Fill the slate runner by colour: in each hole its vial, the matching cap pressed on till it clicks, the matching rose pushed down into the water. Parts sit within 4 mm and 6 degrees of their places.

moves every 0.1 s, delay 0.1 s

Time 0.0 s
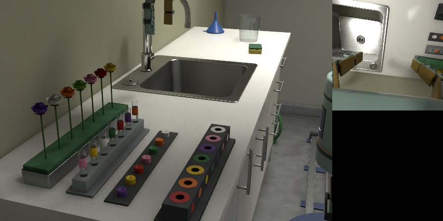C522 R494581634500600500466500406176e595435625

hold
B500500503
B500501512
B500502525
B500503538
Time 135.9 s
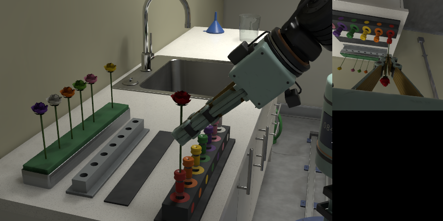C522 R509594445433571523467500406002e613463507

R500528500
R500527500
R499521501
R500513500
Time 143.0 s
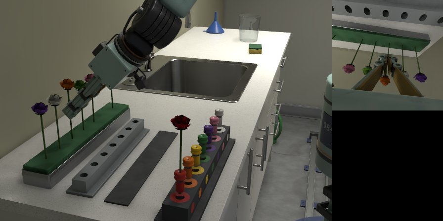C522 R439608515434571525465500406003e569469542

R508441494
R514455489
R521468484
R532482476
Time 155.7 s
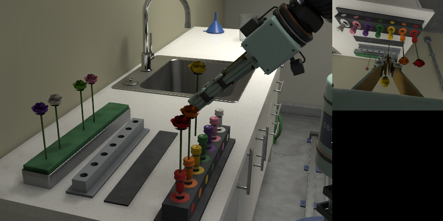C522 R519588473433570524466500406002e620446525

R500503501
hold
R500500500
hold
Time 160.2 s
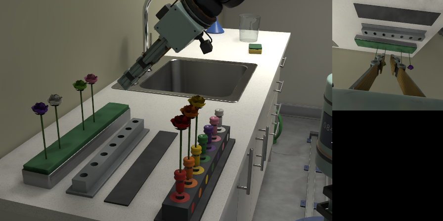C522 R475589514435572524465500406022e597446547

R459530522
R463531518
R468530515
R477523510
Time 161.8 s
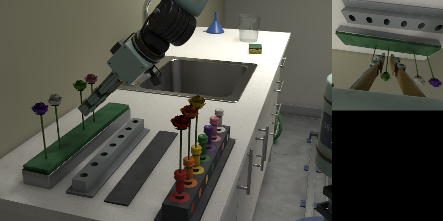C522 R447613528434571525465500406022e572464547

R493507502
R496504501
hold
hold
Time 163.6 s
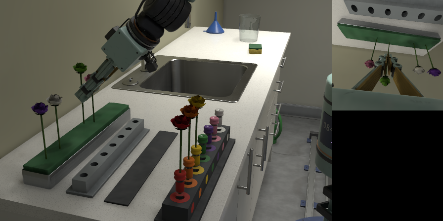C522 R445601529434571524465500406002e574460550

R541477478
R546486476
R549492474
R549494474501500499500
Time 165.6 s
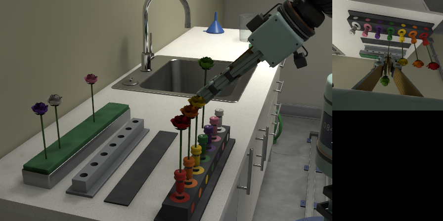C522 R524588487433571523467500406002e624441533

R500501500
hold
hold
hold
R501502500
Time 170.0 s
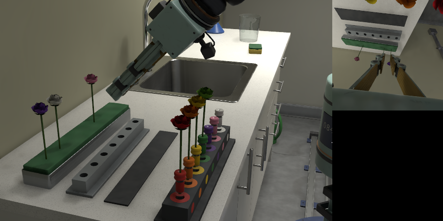C522 R472582477435572526465501406022e596457527

R450529507
R452532509
R455535510
R459534511
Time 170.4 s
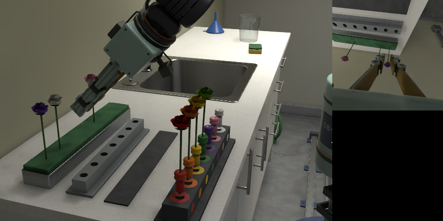C522 R452593480436572526464501407022e581470525

R465531511
R475523508
R484516505
R491509503
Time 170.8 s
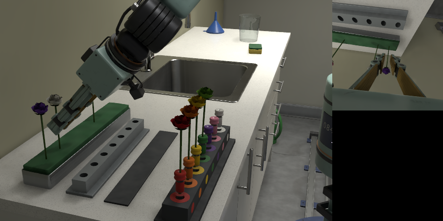C522 R438606484435572525465501406022e570480525

R494506502
R497503502500500501500
hold
hold
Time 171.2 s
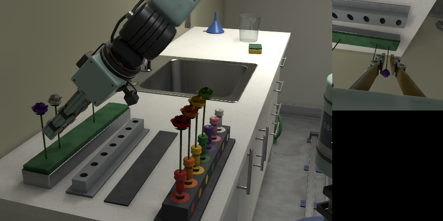C522 R435608485434571525465500406022e568483525

R499500500
hold
hold
R493507502
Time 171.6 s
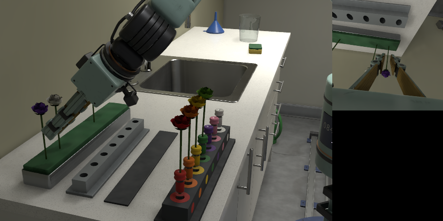C522 R435609485434571525465500406022e568483525

R487515505
R483519506
R487514505
R492507502
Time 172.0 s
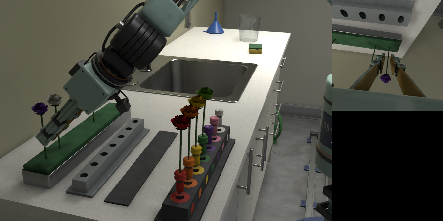C522 R430614487434571525465501406022e564487525

R496504501
R499502500
hold
hold
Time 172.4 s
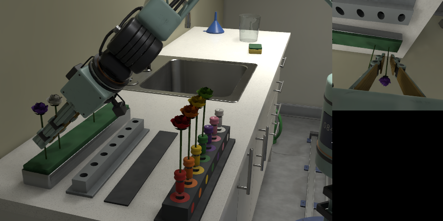C522 R428616487434571525465500406022e562489525

hold
R500500500500500500478
hold
hold
hold
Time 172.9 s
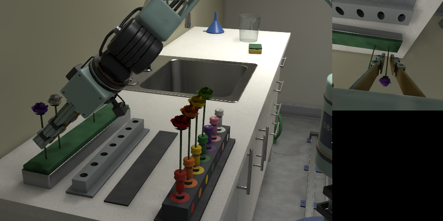C522 R428616487434571525465500406016e562489525

hold
hold
R500497500
R500490500
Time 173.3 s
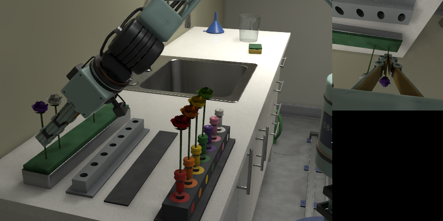C522 R428615487433570525465500406003e562489524

R500479501
R500460501
R501446501
R508438501
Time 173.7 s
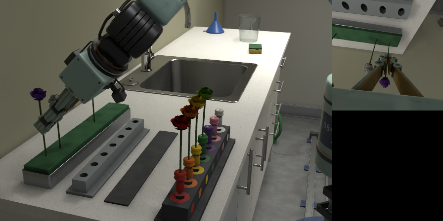C522 R428604487434571525465500406002e565485526

R515445502
R528460504
R539475506
R550485507
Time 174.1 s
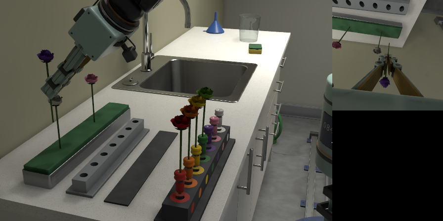C522 R437584488433571524466499406002e574471532

R557490508
R558494509501501498500
R558495509
R558495509
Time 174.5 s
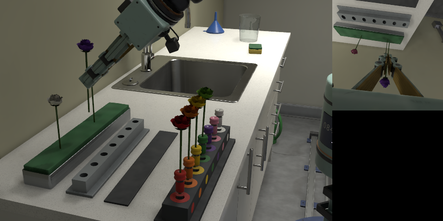C522 R459580491432570523467499406002e589457536

R558494508501501498500
R558495508
R558494508
R558494509
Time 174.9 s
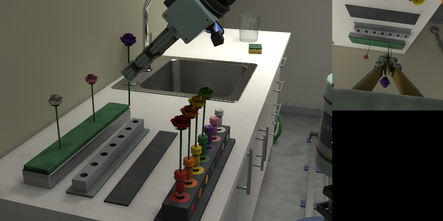C522 R483577495432569523467499405002e604445540

R558494509
R558494509
R558495508501501498500
R556500508
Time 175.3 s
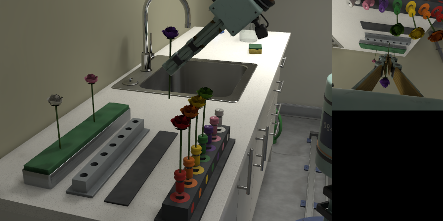C522 R507574498432569523467499405002e619436545

R553507507
R540522506
R527534504
R512534501
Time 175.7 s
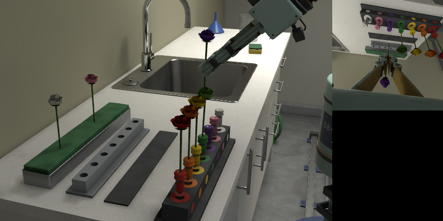C522 R527579501432569523467499405002e630432547

R506526500
R502515500
R500509500
hold
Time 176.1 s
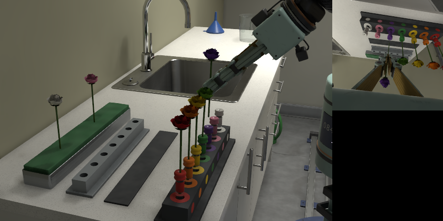C522 R529588501433570524466500406002e627436541

R500501500
R500501500
hold
hold
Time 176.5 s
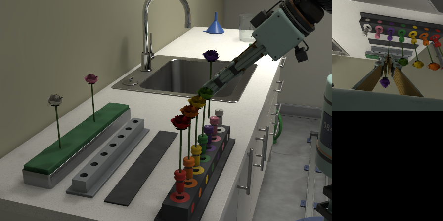C522 R529589501433571524467500406002e626436541

hold
R500502500
R501505500
R501509500
R500513500
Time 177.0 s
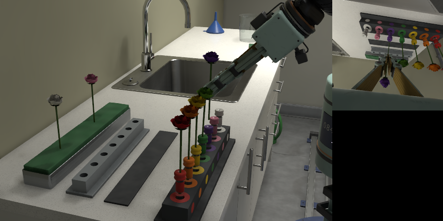C522 R529590501433570524466500406002e626436540

R500516500
R500518500
R500523500
R500529500
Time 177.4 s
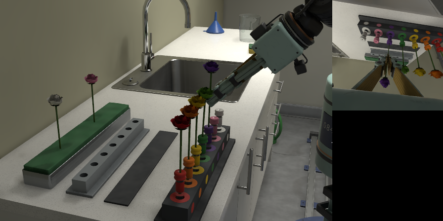C522 R529597501433570524466500406002e624439536

R500528500
R500521500500499500500
R500513500
R499507500499500499516
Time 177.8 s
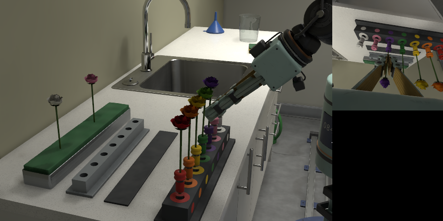C522 R529606501433570524467500406002e619444530

hold
hold
R500500500
hold
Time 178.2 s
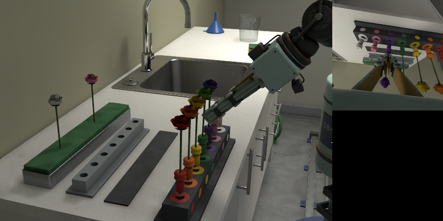C522 R529607501433571524467500406002e618445529

hold
hold
hold
hold
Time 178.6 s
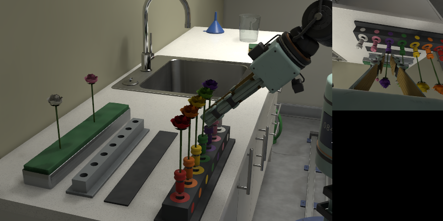C522 R529607501433571523467500406022e618445529

hold
R508492497
R516482494
R527469491
R530461490
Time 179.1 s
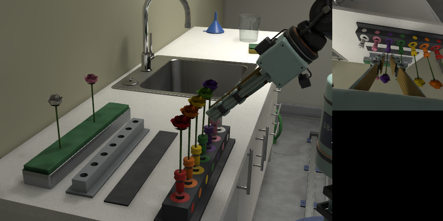C522 R533602499433571523467499406022e622443531

R526453491
R517448495
R499450503
R483457510
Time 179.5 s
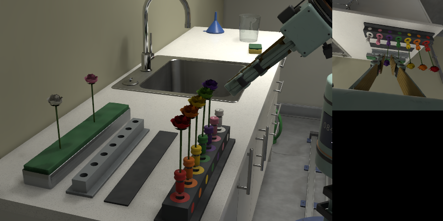C522 R543583496433571523467499405022e635433541

R465475518
R454492524
R449505528501501501500
R448511529
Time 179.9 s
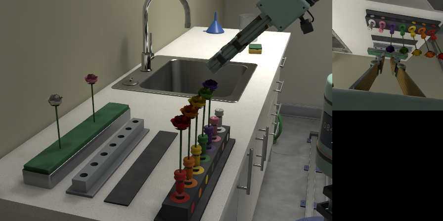C522 R528574504434572523467500406022e634429552

R449513528
R448514528
R449513529
R449514529
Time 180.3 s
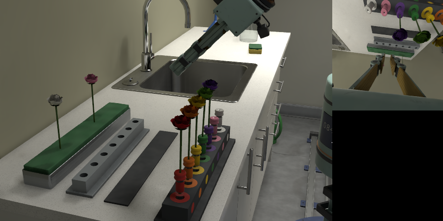C522 R507579516435572524466501406022e621433553

R449515528500500502500
R449517527
R450521526
R451524525500500501500
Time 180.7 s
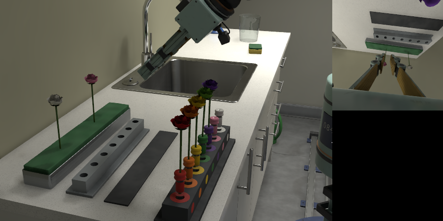C522 R487586527435572524465500406022e607438555

R452528523
R453531521
R458533518
R463532516
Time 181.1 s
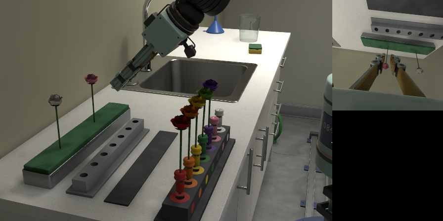C522 R467598536435572525465501406022e590446555

R472526512
R481518508
R490509504
R494506502
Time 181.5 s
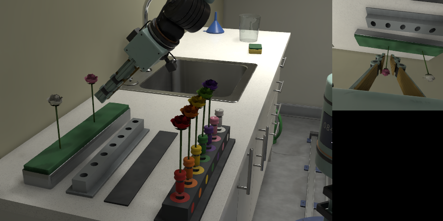C522 R457607540435571525465501406022e578455555

R497503501500500501500
R498502501
hold
hold
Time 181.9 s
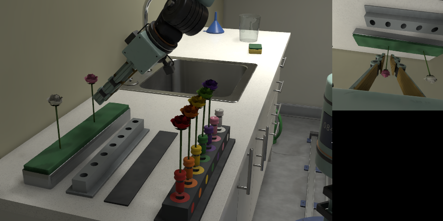C522 R456609541434571525465500406022e576456555

hold
R493507503
R486515505
R484518506
R488514505
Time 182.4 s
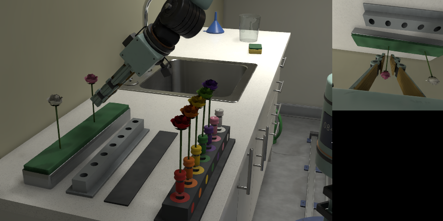C522 R453611542434571525465500406022e574459555

R493507503
R495505502
hold
hold
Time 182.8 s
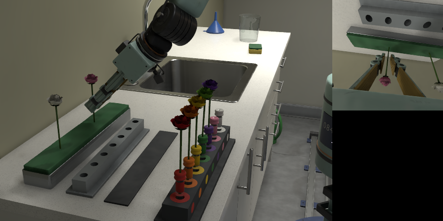C522 R449616543434571525465500406022e569462555

hold
hold
R500500500500500500478
hold
hold
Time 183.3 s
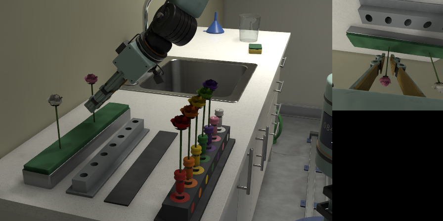C522 R449616543434571525465500406022e569462555

hold
hold
hold
R500494500
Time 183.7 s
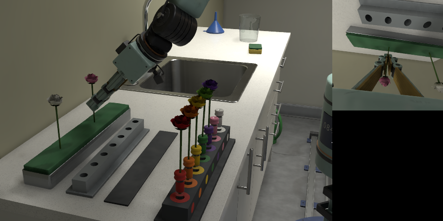C522 R449616543434571525465500406003e569462555

R500483500
R501469500
R502454500
R509448497
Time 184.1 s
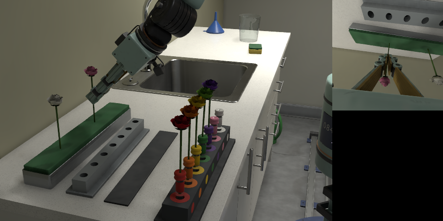C522 R449608543434571525465500406003e572459556

R522448493
R533466489
R545481486501500500500
R551492483
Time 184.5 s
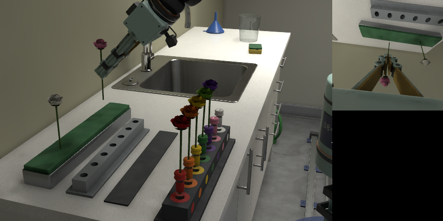C522 R459589540433571524466499406002e587447560

R555494482
R555494483
R554495483
R555494483
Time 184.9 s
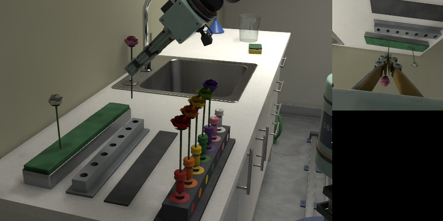C522 R481586533432570524467499406002e601439558

R555494482500500498500
R555494483
R554494483
R554496482
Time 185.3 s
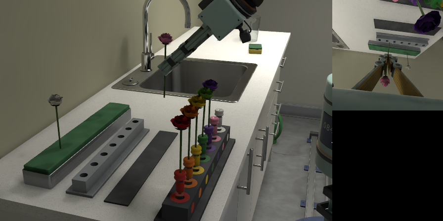C522 R504583525432570523467499406002e615433557

R554498482
R552502483
R548508485
R536514489
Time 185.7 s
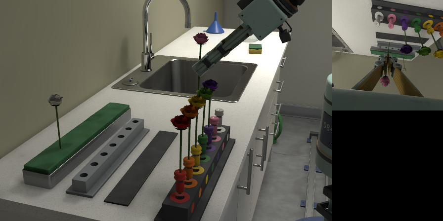C522 R526582518432570523467499406002e628430555

R521516493
R508515498500500498500
R502511499
R501506500
